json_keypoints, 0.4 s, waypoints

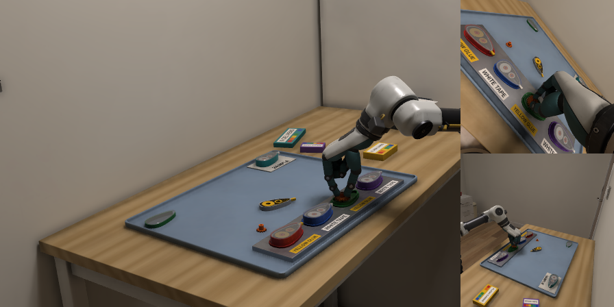R 388 -346 43, 0 1 -100, 64 -77 -1, 0, tips 16 36 124, 16 57 126, 6 43 68, -10 41 61, -21 40 55. Base. Camera 1170 617 546, -45 -84 -31, -86 50 -8
{"arm": {"points": [388.4, -347.0, 163.4, 381.7, -338.6, 43.4, 394.4, -354.0, 43.3], "thumb": [15.5, 35.8, 124.4], "index": [16.0, 56.6, 125.6], "middle": [6.4, 43.5, 67.9], "ring": [-9.5, 40.9, 60.6], "little": [-21.1, 39.8, 55.0]}, "base": [0.0, 0.0, 0.000]}

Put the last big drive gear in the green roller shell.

{"arm": {"points": [388.0, -347.9, 160.0, 381.4, -339.6, 40.1, 394.1, -355.0, 39.9], "thumb": [15.5, 37.8, 123.4], "index": [16.0, 54.6, 124.6], "middle": [6.4, 43.5, 68.0], "ring": [-9.7, 40.9, 60.6], "little": [-20.7, 39.8, 55.1]}, "base": [0.6, 0.1, 0.000]}
